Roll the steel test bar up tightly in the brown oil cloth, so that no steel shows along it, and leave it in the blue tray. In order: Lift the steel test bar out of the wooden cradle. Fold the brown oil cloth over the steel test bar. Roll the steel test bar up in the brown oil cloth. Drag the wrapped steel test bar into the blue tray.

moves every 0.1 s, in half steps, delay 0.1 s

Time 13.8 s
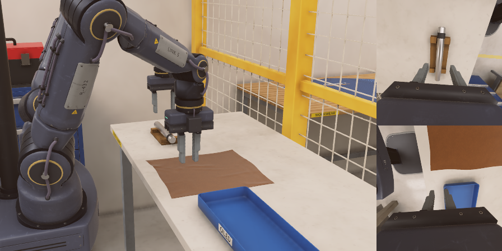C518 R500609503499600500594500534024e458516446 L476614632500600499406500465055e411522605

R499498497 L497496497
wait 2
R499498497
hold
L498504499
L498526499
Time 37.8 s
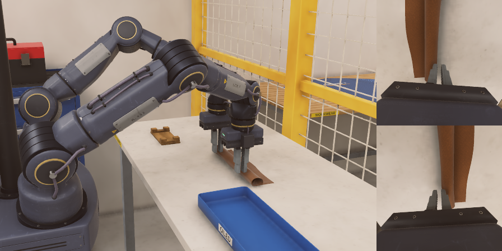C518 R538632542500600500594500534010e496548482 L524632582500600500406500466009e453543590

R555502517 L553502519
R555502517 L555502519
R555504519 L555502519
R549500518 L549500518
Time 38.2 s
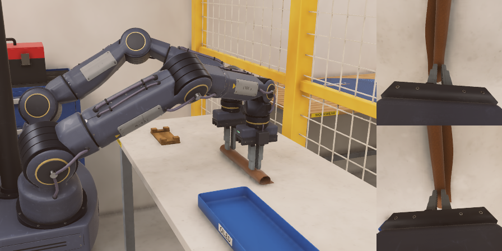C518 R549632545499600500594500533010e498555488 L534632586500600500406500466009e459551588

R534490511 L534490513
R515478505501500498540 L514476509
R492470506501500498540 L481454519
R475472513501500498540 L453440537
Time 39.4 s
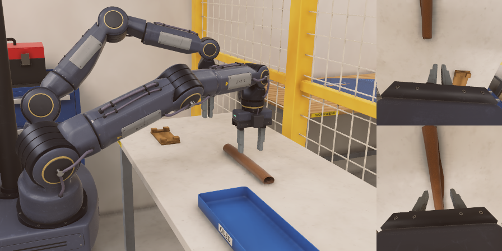C518 R546626566500600500594500534055e493564508 L513612611500600500406500466009e437533601

L474486517
L490494505
hold
hold
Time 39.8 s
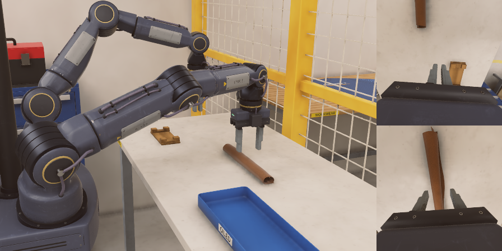C518 R545626567500600500594500534055e493565509 L506609616500600500406500466009e431530603

hold
hold
R497498497
L499498496
R497498495
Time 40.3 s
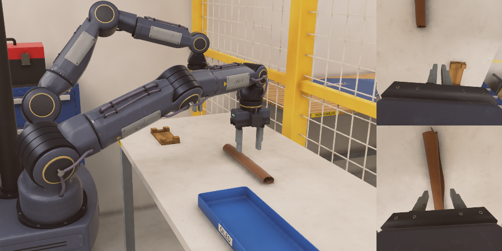C518 R545626567500600500594500534055e493564509 L506609616500600500406500466009e431530603

hold
hold
hold
R491516495
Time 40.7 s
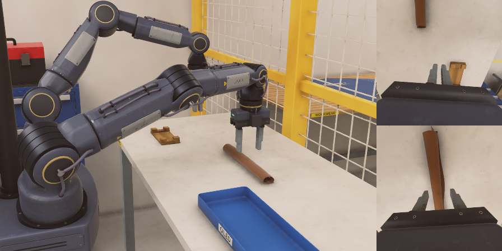C518 R545626567500600500594500534055e493564508 L506609616500600500406500466009e431530602

R485532493
R485540493
R491536495e509512490
R495532496e510518495
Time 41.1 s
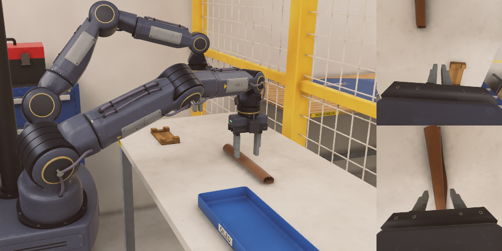C518 R543633566500600500594500534055e494564506 L506609616500600500406500466009e431530602

R497526497500500500460
R496516499500500500460
R498508499500500500460 L496498499
R499502497
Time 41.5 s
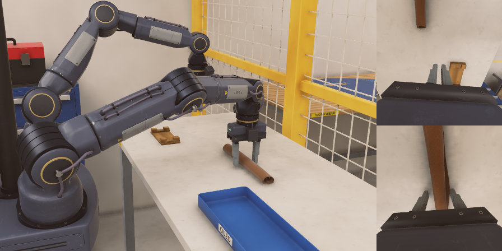C518 R543638566500600500594500533055e495566505 L506609616500600500406500466009e431530602

hold
R499498497501500498460 L499498497
R499498497501500498471
R499498497500500500500
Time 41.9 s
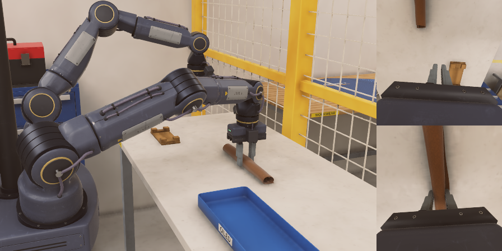C518 R543638566500600500594500534028e495566505 L506609616500600500406500466009e431530603

hold
hold
hold
R496472492
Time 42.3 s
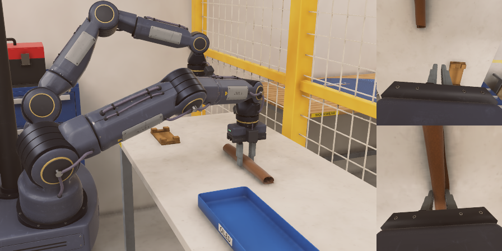C518 R543638566500600500594500534028e495566505 L506609616500600500406500466009e431530602

R497444482
R497418461
R496404438
R495416415
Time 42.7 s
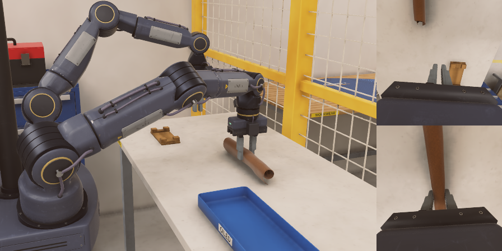C518 R543630563500600500594500534028e495560501 L506609616500600500406500466009e431530602

R494440400
R496466387
R496482386
R495492383
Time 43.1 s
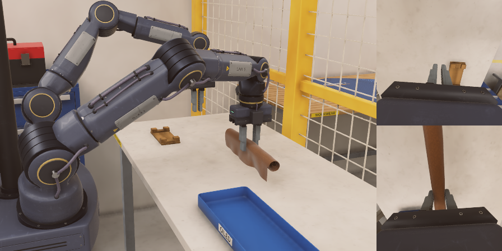C518 R543617540500600500594500534028e493542478 L506609616500600500406500466009e431530602

R492494384e486472412
R494492385500498500500
R494492385
R494492385
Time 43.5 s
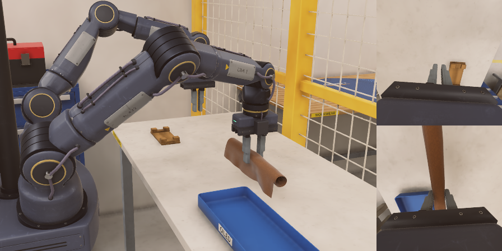C518 R542617519500600500594500534028e490537464 L506609616500600500406500466009e431530602

R494494385
R494494385
R494498385
R494502385
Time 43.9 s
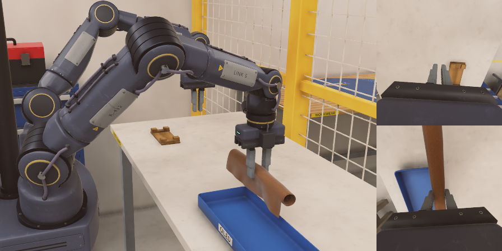C518 R542617495500600501594500534028e483532449 L506609616500600500406500466009e431530602

R493508389
R494508406
R495506429
R497498463
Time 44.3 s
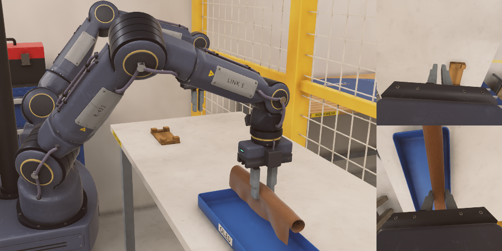C518 R541620471500600501594500534028e476530438 L506609615500600500406500466009e431530602

R497496489
hold
hold
hold
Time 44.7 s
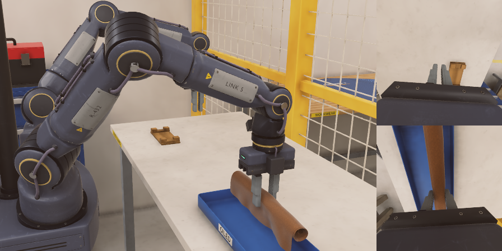C518 R541620468500600500594500534028e475530438 L506609616500600500406500466009e431530602

hold
hold
R497492503
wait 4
R497516501
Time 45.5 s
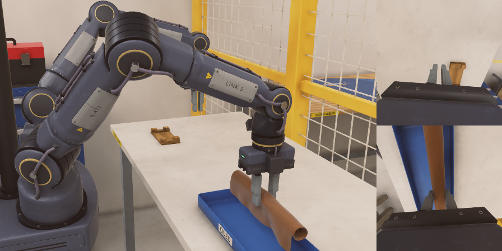C518 R541620468500600500594500534028e475530438 L506609616500600500406500466009e431530602

R496536501
R490546497
R485538495
R477532493
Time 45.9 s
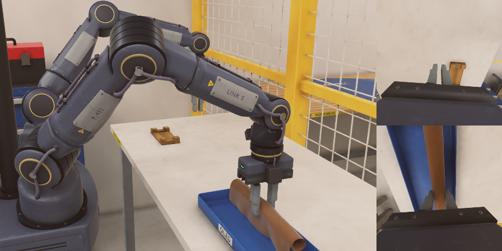C518 R541627468500600500594500534028e477532437 L506609616500600500406500466009e431530602

R475526492
R476520490
R475516492
R477510493
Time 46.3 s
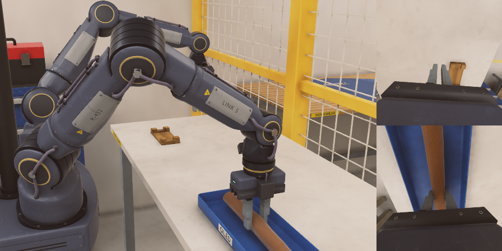C518 R536634466500600500594500534028e477532436 L506609616500600500406500466009e431530602

R479510493500500500518
R487506496
hold
hold
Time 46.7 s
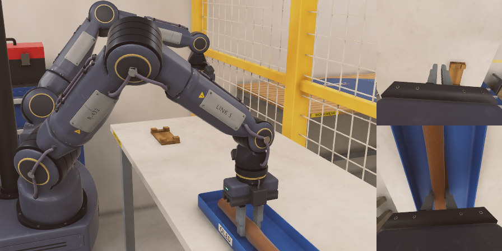C518 R533637465501600501594499534028e476532435 L506609616500600500406500466009e431530602

hold
hold
hold
hold
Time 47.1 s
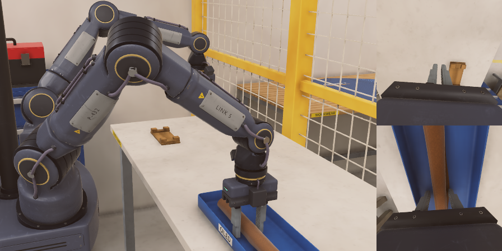C518 R533637465500600500594500534046e476532435 L506609616500600500406500466009e431530603

R497476501
R496450501500500500534
R492424498
R487412496
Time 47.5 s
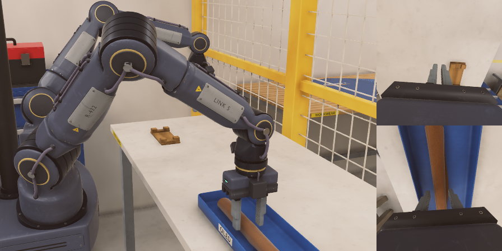C518 R532628465500600500594500534048e472528436 L506609616500600500406500466009e431530603

R475408492
R468408490
R460414487
R458420487
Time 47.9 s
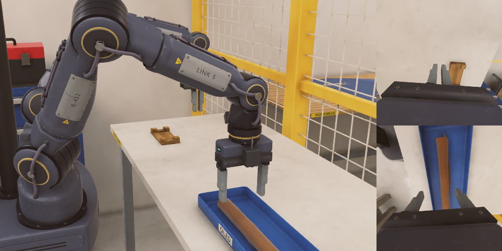C518 R527610463500600500594499534080e459520436 L506609616500600500406500466009e431530603

R464436489
R473452492
R485474495
hold
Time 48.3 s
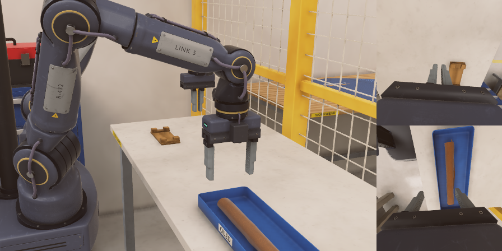C518 R521599461500600500594500534080e450516437 L506609616500600500406500466009e431530603

hold
hold
hold
hold
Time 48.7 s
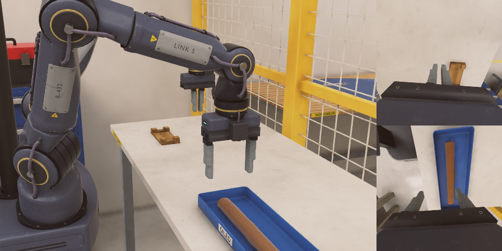C518 R521599461500600500594500534080e450516437 L506609616500600500406500466009e431530603

R498500499
hold
hold
hold
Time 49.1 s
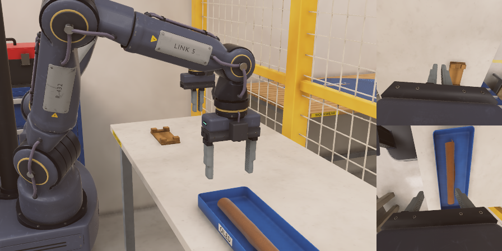C518 R521600461500600500594500534080e450516437 L506609616500600500406500466009e431530603

done
